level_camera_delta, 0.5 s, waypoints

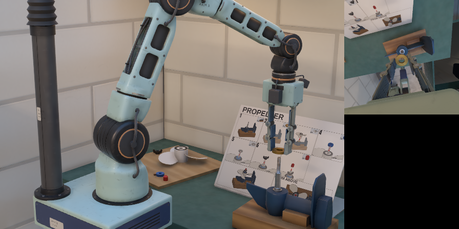R 301 486 1461, 0 100 -1, 77 0 -64, 39. Base. Camera 744, 0 26 96, 100 0 0

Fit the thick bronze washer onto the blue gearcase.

R500557495500500500494 B500500500
